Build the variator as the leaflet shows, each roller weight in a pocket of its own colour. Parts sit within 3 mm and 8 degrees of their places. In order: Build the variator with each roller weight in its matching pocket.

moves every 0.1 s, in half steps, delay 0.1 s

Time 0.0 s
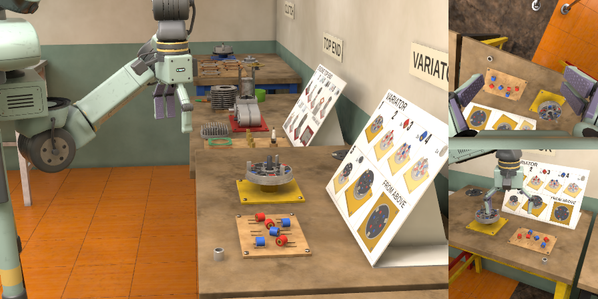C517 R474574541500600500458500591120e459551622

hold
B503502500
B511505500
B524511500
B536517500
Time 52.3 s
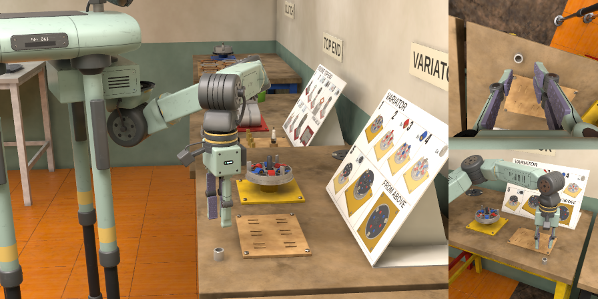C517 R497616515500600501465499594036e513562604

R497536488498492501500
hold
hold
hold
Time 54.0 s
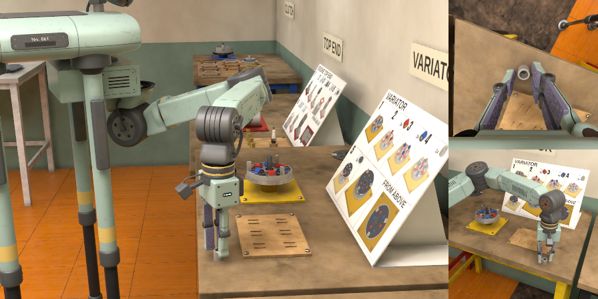C517 R496628513500600500460500592024e515568601

hold
hold
R500500500500500500496
hold
hold
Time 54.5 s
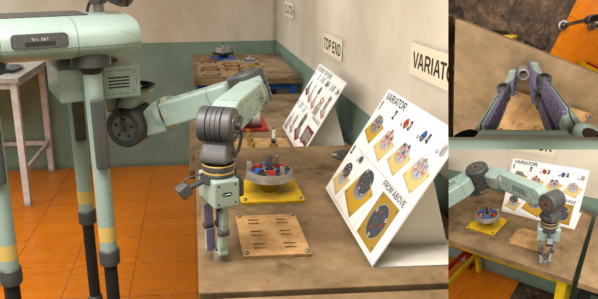C517 R496628513500600500460500592020e515568601

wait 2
R500494500
R500486500
R500476500
R501470504
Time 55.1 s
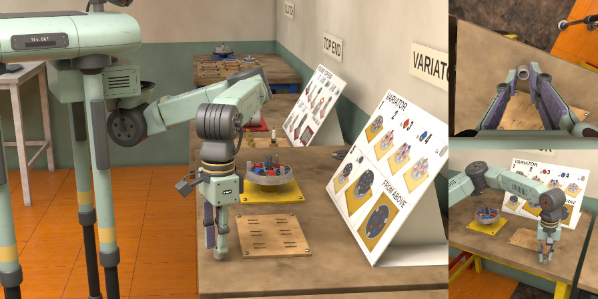C517 R496627513500600500460500592019e514567601

R510454528e508492527
R522438560e520498555
R534434594
R542440615
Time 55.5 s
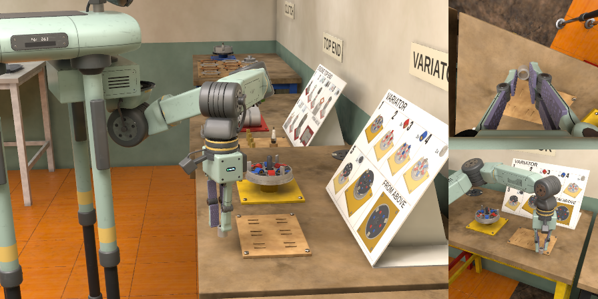C517 R499616520500600500460500592019e516566607

R546448628
R547458632
R548468634
R551472637
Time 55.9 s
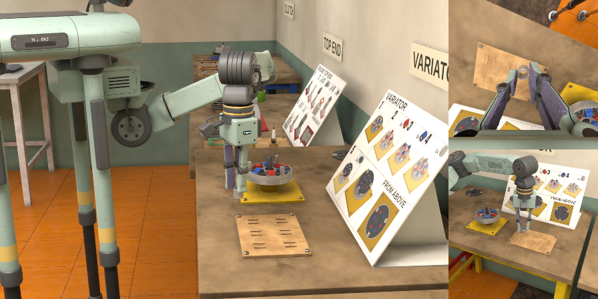C517 R508606546500600499460501592019e519562631

R550478635e483502632
R551480637e472502631
R549484640
R548490634
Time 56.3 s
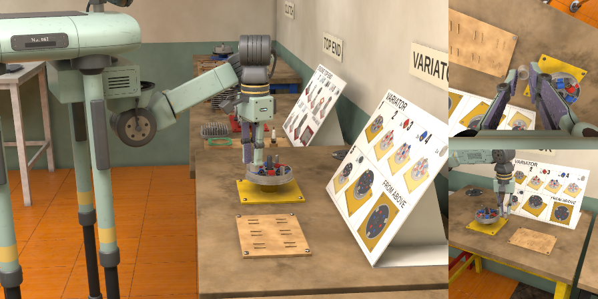C517 R518601575500600499460501592019e516563659

R545496624e458522606
R541498611e454512591
R529502583e463508565
R517504551
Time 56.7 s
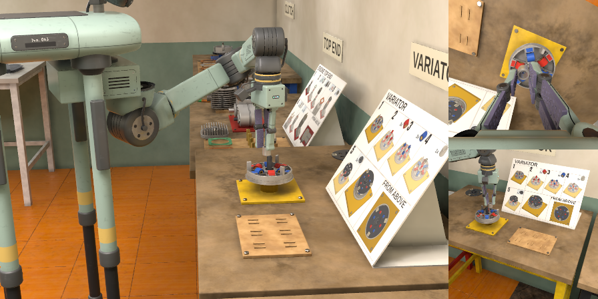C517 R526600599500600500460500592019e507567681

R509506522
hold
hold
hold
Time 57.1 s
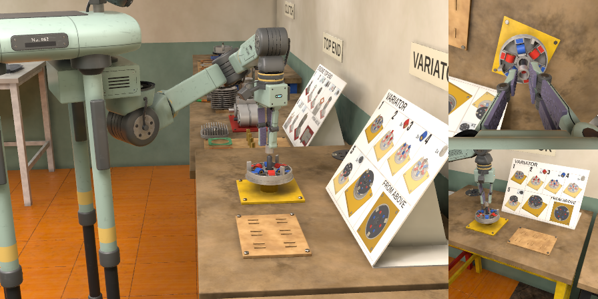C517 R527601603500600500460500592019e504568686

R500506500e495494504
R500512500e490488507
R500516500e488486508
R500516500e490488507
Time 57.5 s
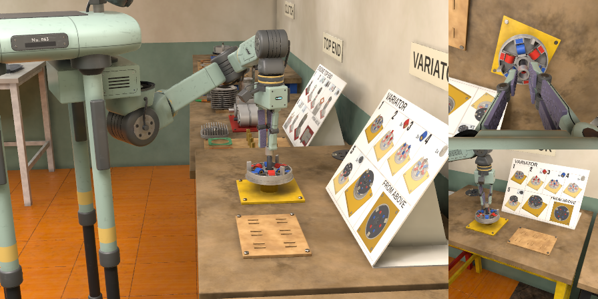C517 R527603603500600500460500592019e503567686

R500522500e494498508
R500528500
R500530500
R500526500
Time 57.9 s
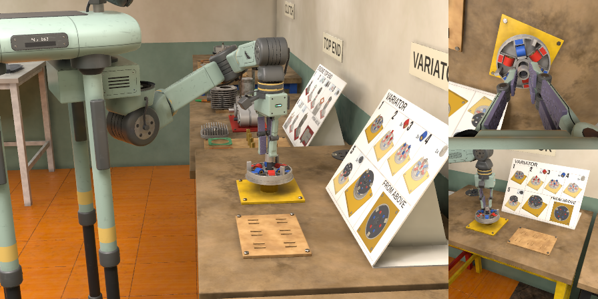C517 R527608603500600500460500592019e502566687

R500520500
R500516500
R500516500
R500514500
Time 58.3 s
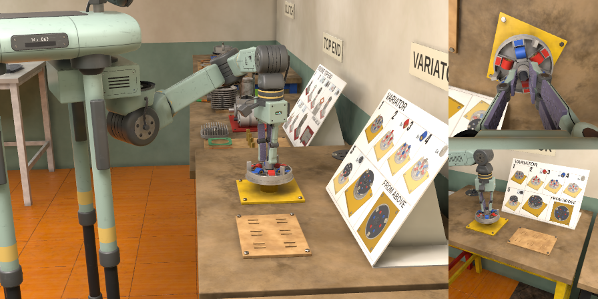C517 R527612603500600500460500592019e502568688

R500512500
R500510500
hold
hold
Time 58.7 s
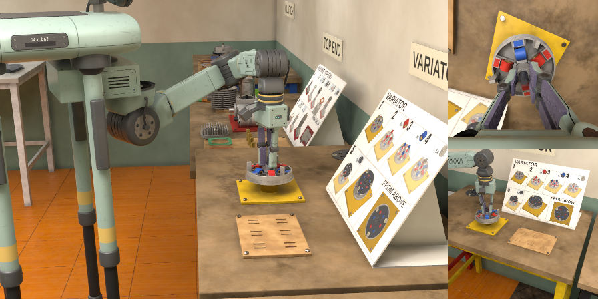C517 R528614603500600500460500592019e503570689

hold
R500500500500500500510
R500500500500500500505
hold
hold
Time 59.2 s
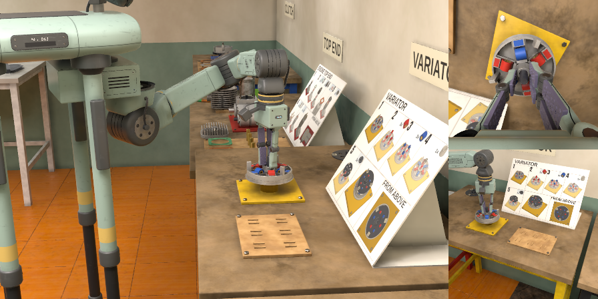C517 R528614603500600500460500592025e503570689

R500496500
R500484500
R500472500
R500460500
